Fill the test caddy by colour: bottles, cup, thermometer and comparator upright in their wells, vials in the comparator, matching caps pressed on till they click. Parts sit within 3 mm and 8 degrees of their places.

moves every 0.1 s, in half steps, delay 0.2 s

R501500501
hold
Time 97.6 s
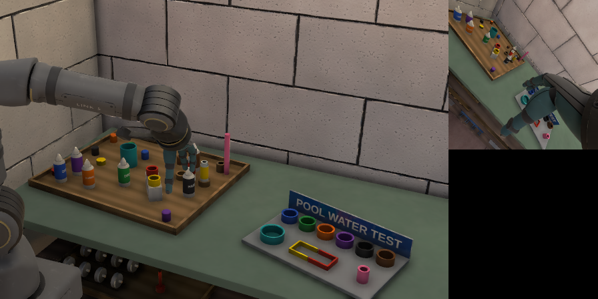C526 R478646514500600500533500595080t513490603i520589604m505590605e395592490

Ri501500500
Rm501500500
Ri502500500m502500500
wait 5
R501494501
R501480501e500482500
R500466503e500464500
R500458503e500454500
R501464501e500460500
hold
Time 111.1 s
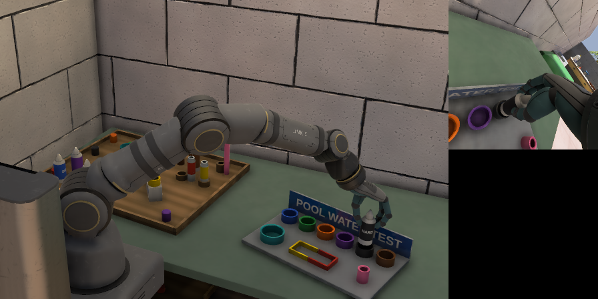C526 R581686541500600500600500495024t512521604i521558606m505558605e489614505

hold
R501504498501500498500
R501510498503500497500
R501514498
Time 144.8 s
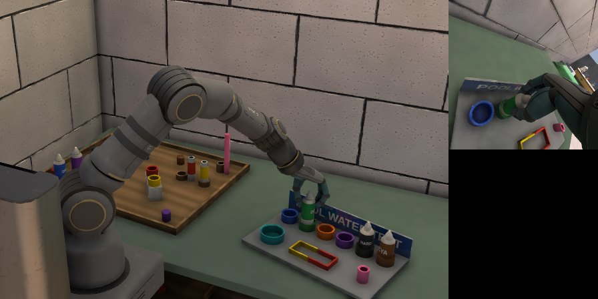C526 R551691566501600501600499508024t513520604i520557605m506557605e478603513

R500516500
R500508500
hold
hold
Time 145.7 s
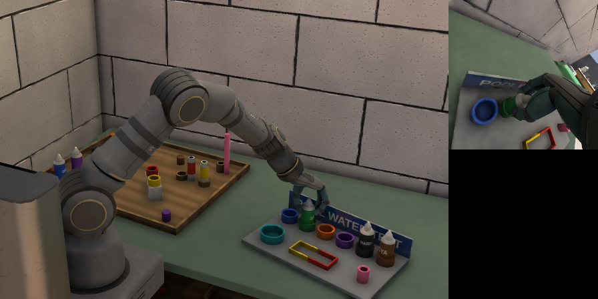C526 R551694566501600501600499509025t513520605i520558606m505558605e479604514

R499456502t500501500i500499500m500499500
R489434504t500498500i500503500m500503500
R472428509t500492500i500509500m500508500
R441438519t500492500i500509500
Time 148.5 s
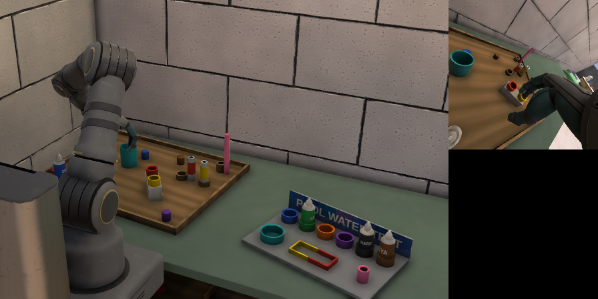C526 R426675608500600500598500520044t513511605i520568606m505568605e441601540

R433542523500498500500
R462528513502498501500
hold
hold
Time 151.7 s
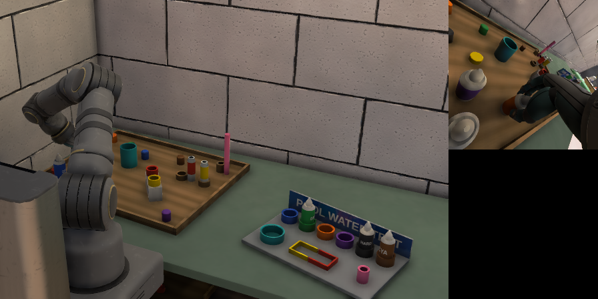C526 R410695613500600500598500521029t513517604i520558605m505560605e433615552

R503496500t500505499i500499500
R503484500t500505499i500498500m500497499
R503470500t500506499i500496499m500496499
R503462500
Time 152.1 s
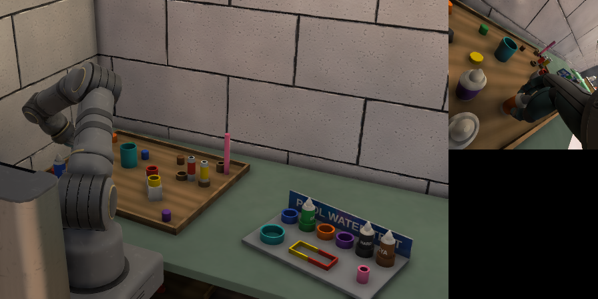C526 R410695613500600500598500521026t513520604i520559605m505559605e433614552

R503460500t500507499m500495499e506490492
R503472500t500508499
Rt500509498
R501492498t500510497i499496499m500495498
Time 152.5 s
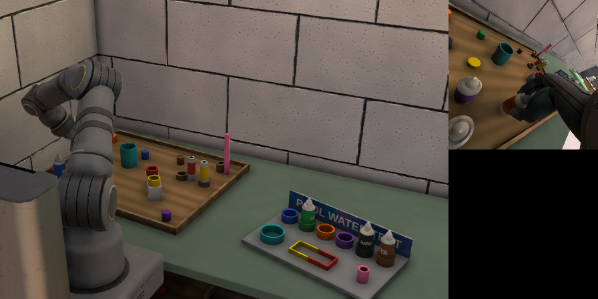C526 R410689613500600500598500521025t513520604i520558605m505558605e434612551

Rm500494498
Rt500510498
hold
R511494496
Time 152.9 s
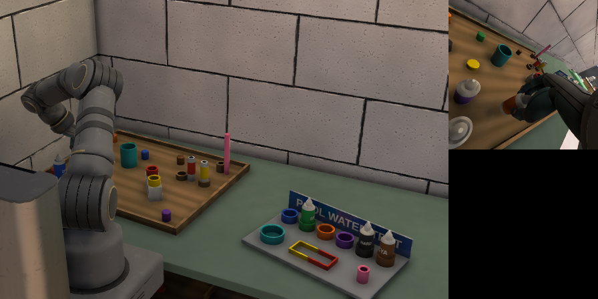C526 R410688613500600500598500521025t513521604i520558605m506558605e434612551

R530486488
R558472480500502500500
R588460468500504500500
R609456460
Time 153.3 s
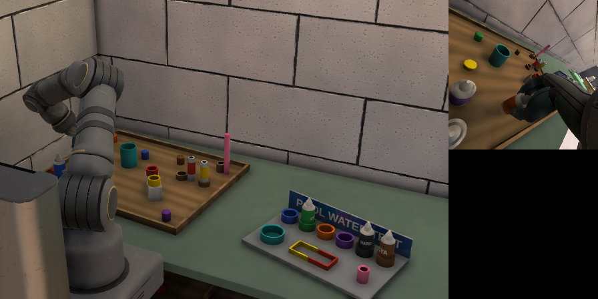C526 R414686612500600500598500521025t513521604i520558605m506558605e437609548

R624458454498504499500e552438426
R631464452498506499500e547444422
R634470451498506499500
R634476451498506499500
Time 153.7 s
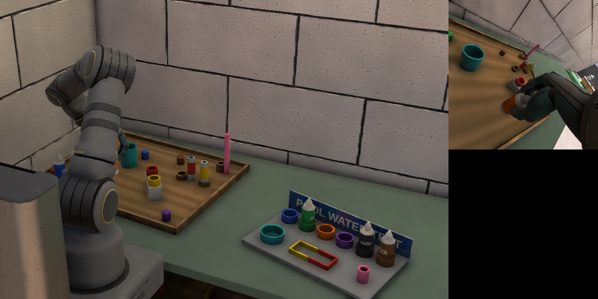C526 R433679605500600500598500519025t513521604i520558605m506558605e445599537

R635480450498506499500
R635484450
R635488450500506500500
R635490450
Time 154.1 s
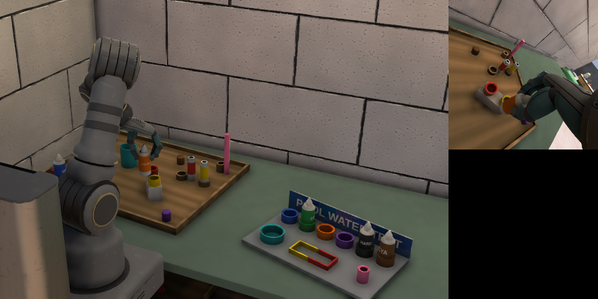C526 R455676597500600500599500516025t513521604i520558605m506558605e448591523

R635490450500506500500
R635490450498506499500
R635490450498506499500
R635490450
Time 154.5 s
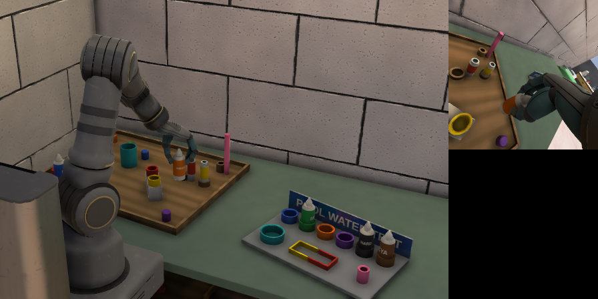C526 R478674588500600500599500513025t513521604i520558605m506558605e447588514

R635490450500504500500
R635490450500506500500e528502484
R634490451e536506488
R635490450500506497500e542510490
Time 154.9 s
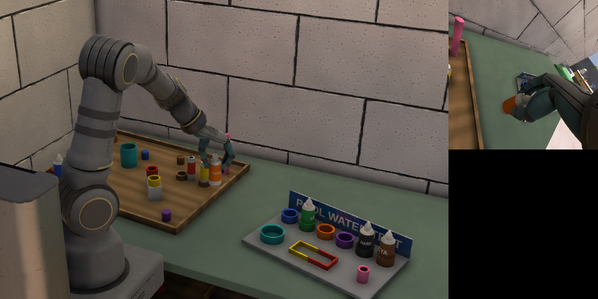C526 R501673580500600499599500510025t513521604i520558605m506558605e449588511

R635490450500506497500
R635490450
R634490451500504500500
R634490451500504500500
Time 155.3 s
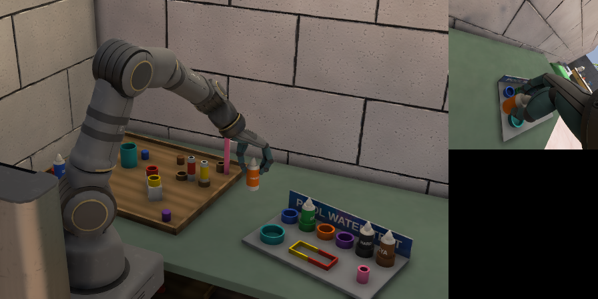C526 R523671572500600499600500507025t513521604i520558605m506558605e457590510

R633492450500506497500
R622498454
R607508460500504497500
R586532469500504500500
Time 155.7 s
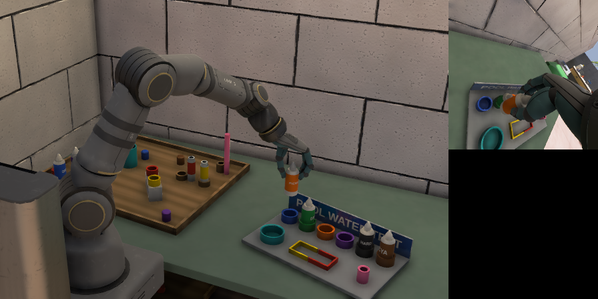C526 R545670563501600499600500504025t513521604i520558605m506558605e467594509

R568566476e559542504
R553584481e553542507
R538580487e543538507
R525558492
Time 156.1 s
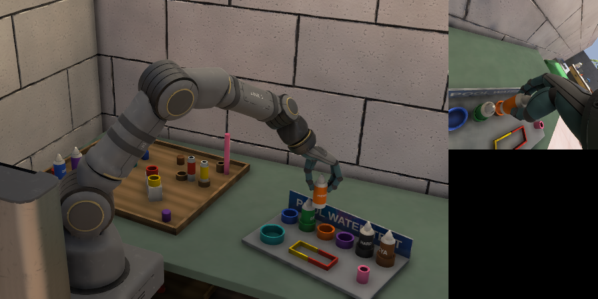C526 R558679559500600499600500502025t513521604i520558605m506558605e477601510

R511532496
hold
hold
hold
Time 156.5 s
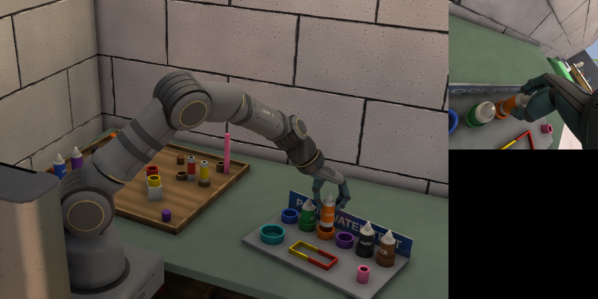C526 R562686557500600499600500502025t513521604i520558605m506558605e480604511

hold
hold
hold
R499500502
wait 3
R500504500
R500510500
R500514500499500502500t501510498
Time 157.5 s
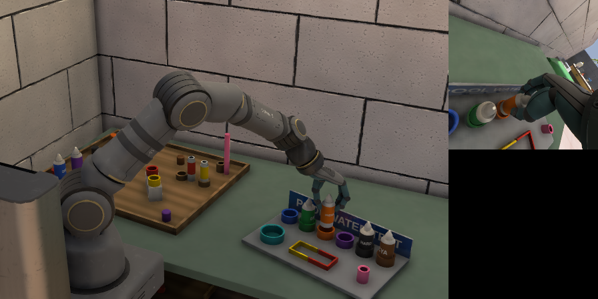C526 R561686558501600499600499502025t513521604i520558605m506558605e480604511

R500514500
R500512500
R500512500
R500516500
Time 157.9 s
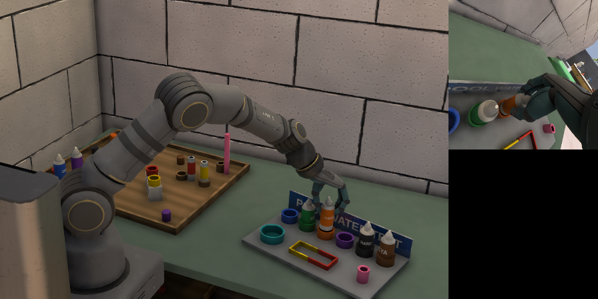C526 R561689558500600498600500502024t514521604i520558605m506558605e481605511

R500522500
R500524500
R499524502
R500516500
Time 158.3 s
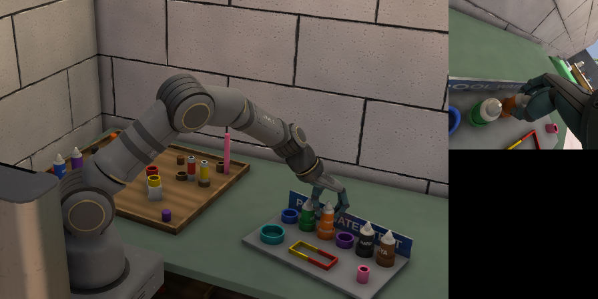C526 R561692557500600498600500502024t514521604i520558605m506558605e482607512

R500508500
hold
hold
R500502500500498500500t500505499i500498500m500497499
R500502500500496500500t500499500i500499500m500499500
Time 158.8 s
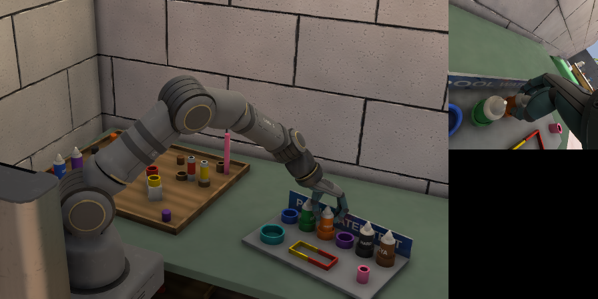C526 R561694558500600498600500502024t514521604i520558605m506558605e482607513

Ri500501500m500501500
R500498500t500498500i500502500m500502500
R500478500500498500500t500498500i500503500m500503500
R499456502t500501500i499500500m500500499
R491436505500496500500t500495500i500505500m500506500
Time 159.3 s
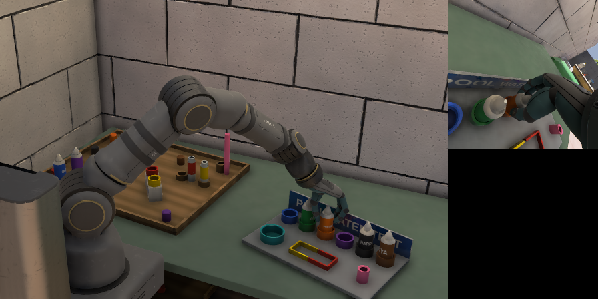C526 R561694557500600498600500504028t514518604i520560605m506559605e482607512

R474430513500494500500t500493500i500507500m500507500
R446438526502486501500
R417454539502480501500t499496500m500504500e450456485
R393474550500472500500e444456490
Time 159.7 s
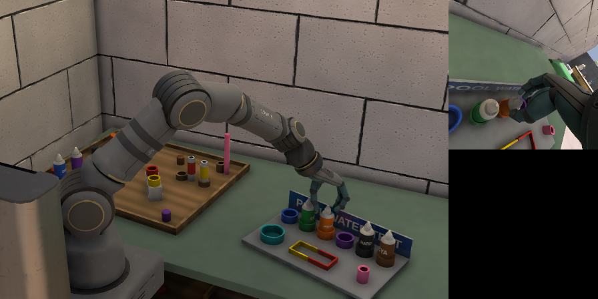C526 R558683559500600499600500508041t513513605i520566605m506566605e477602510

R379486554500470500500e441458494
R375492556500468500500
R374494558499468502500
R374494558499468502500
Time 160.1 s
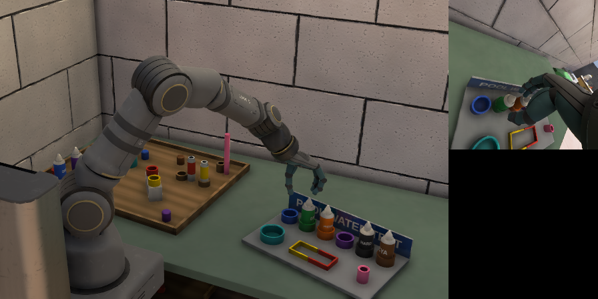C526 R541680567501600499598500522044t513511605i520567605m506568605e467594509

R374494558500468503500
R374494558502468501500
R374494558502468501500
R374494558500468500500
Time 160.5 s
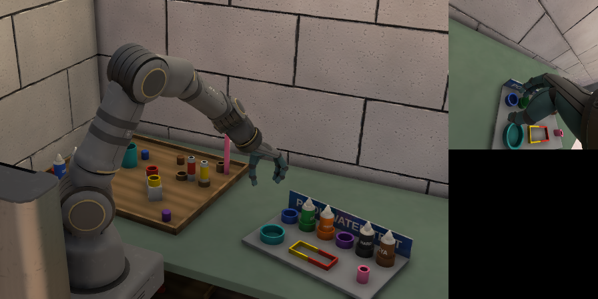C526 R520678576501600499592500540044t513511605i520567605m506568605e458590509

R374496558499468502500
R374496558499468502500
R374496558500468503500
R374494558502466501500
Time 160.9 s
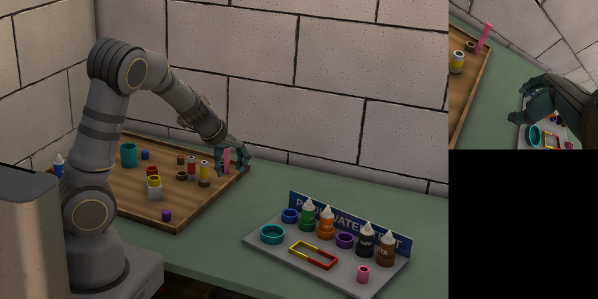C526 R496677587501600499581500558044t513511605i520567605m506568605e450588510

R374494558502466501500
R374494558500468500500e496502512
R375494556499468502500
R375494556499468502500
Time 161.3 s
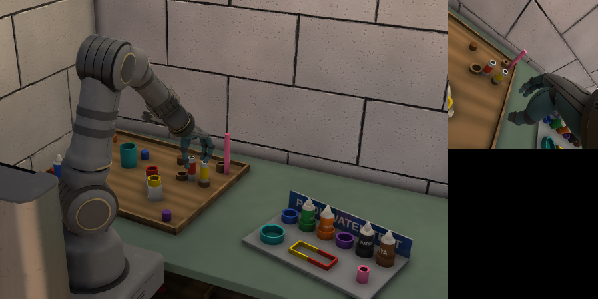C526 R477677596501600500570500571044t513511605i520567605m506568605e447587511

R374494558500468503500
R374494558502468501500
R375494559502468501500
R375494556502468501500e517522552
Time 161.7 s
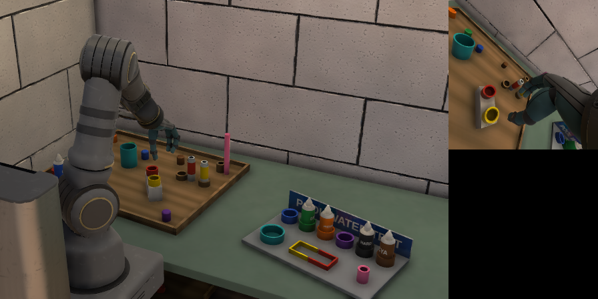C526 R456676605501600499556500583044t513511605i520567605m506568605e448589516

R375494556500466500500
R374494558500466500500
R375494559502468501500
R374498558502468501500
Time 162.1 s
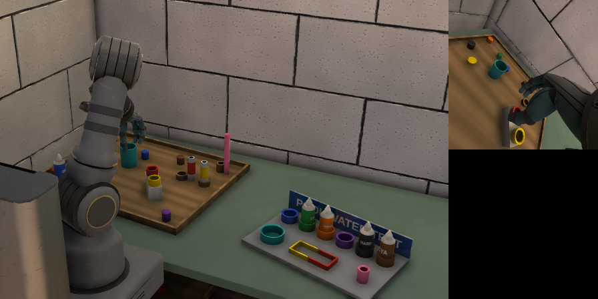C526 R435675615501600499539500592044t513511605i520567605m506568605e450593525

R378504556502468501500
R383522552502470501500
R394540548502472501500e478558575
R415546539500478503500
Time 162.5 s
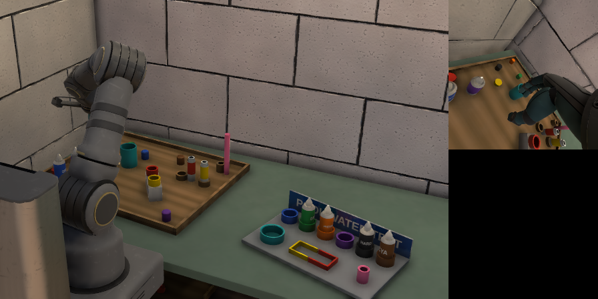C526 R413675625501600500521500598044t513511605i520567605m506568605e448600538

R439540528500484500500
R467526515500490500500
hold
hold
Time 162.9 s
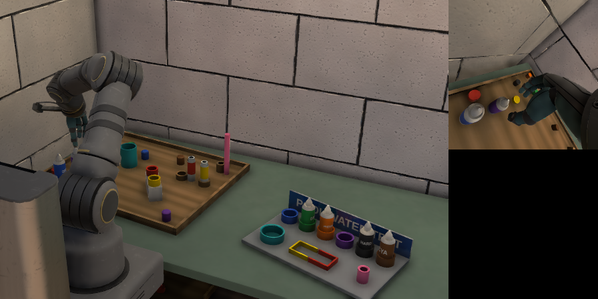C526 R399682631501600499509501600044t513511605i520567605m506568605e444608547

R500498500
hold
hold
R503512500
R501528498502500501500
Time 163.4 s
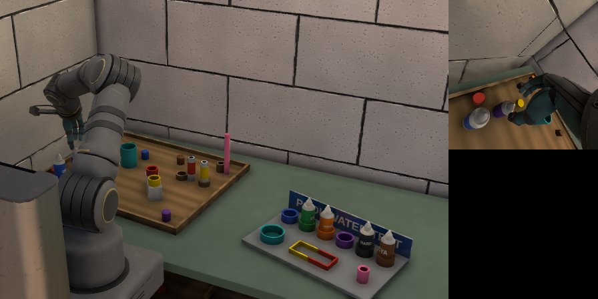C526 R398683631501600500508500600044t513511605i520567605m506568605e444608547

R500548500
R500558500t500503500i500497500m500497500
R503554500t500504500i500499500m500499500
R503542500t500508499i500497500m500497499
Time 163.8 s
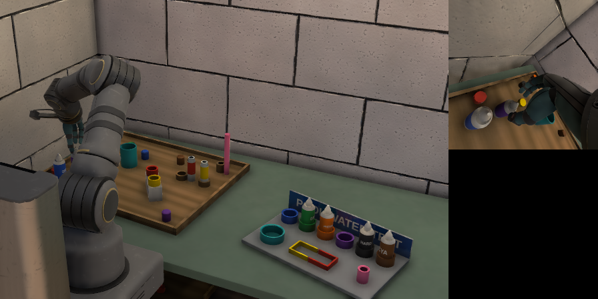C526 R398688632500600500508500600044t513511605i520567605m506568605e443610549

R501526498t500501500i500499500m500499500
Rt500504500i500497500m500497500
Rt500498500i500499500m500499500
Rt500501500i500498500m500498500
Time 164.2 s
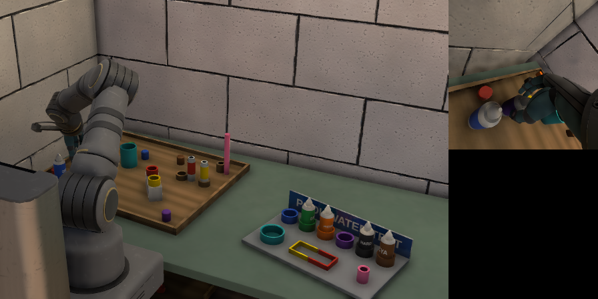C526 R398695632500600500508500600036t513516604i520565605m506565605e442612550

Rt500504500i500495500m500496500
Rt500504500
Rt500504500i500496500m500496500
Rt500504500i500496500m500496500
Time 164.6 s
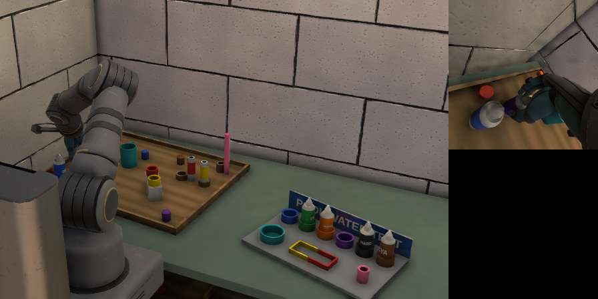C526 R398695632500600500508500600029t513519604i520560605m506561605e442612551

Rt500499500i500496500m500500501
Ri500498500m500501500
Rt500504499m500498499
Rt501510498i499498499m500496498
Rt501508498i499499499m500497499
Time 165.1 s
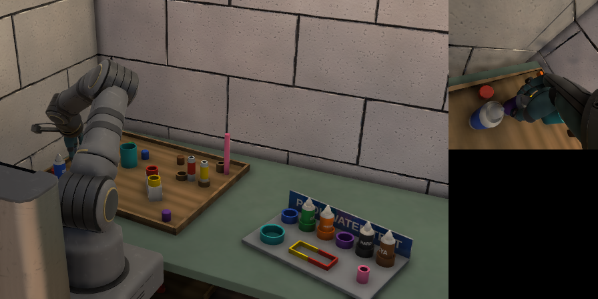C526 R398695632500600500508500600028t513518604i520557605m506560605e442612550

R503496500t500505499
R503484500t500505499
R503470500t500506499i500497499m500496499
R503460500i500497500
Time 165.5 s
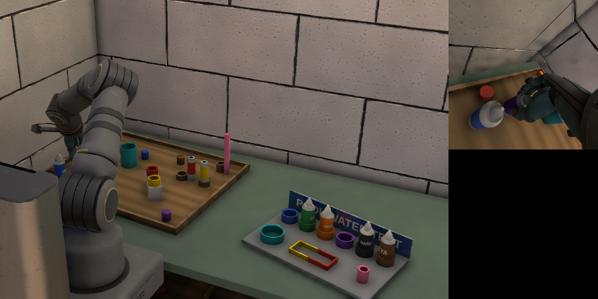C526 R398695632500600500508500600026t513521604i520558605m506560605e442612550

R501460498
R503472500
Rt500508498i500497499
Rt500509498i499496499
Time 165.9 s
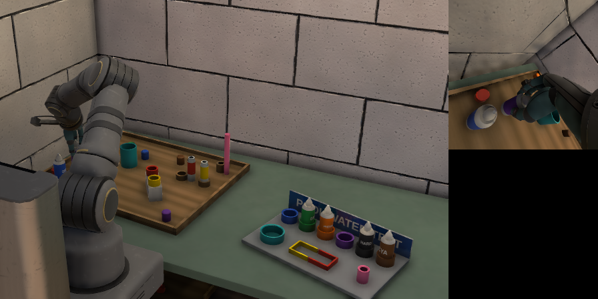C526 R398689632500600500508500600025t513521604i520558605m506559605e443610548

R501496498t501510498m499495499
hold
Ri500495499
R511494496500502500500
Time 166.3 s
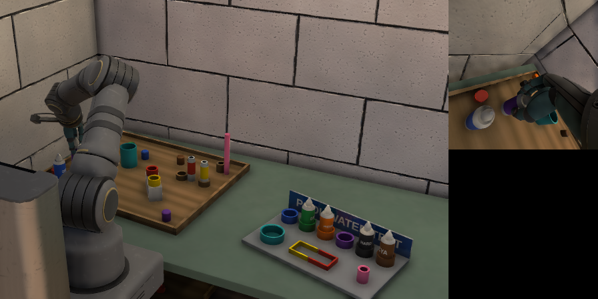C526 R398688632500600500508500600025t513521604i520558605m505559605e443609548

R527486489500506500500
R553472476499510502500e528470469
R581460463499516502500e537456448
R604458450499520502500e540446432
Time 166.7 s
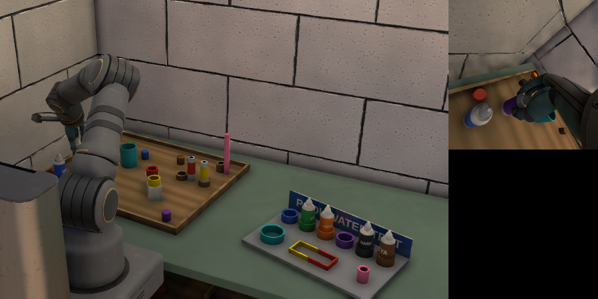C526 R401686630500600500510500599024t513521604i520557605m505559605e445607546

R618464443498524499500e532444423
R623472440498526499500
R626478440497526500500
R627480441499526502500
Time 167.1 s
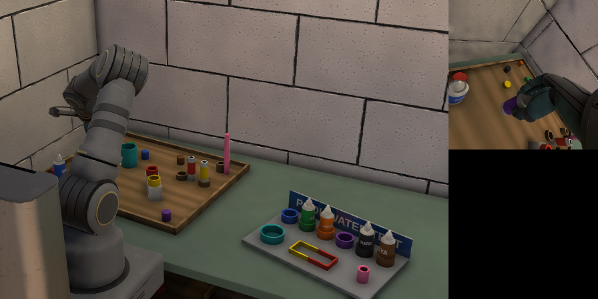C526 R419680621500600500523500597024t513521604i520557605m505559605e450598534

R629480439499526502500
R629482439499526502500
R629486439497526500500
R627488441497526500500
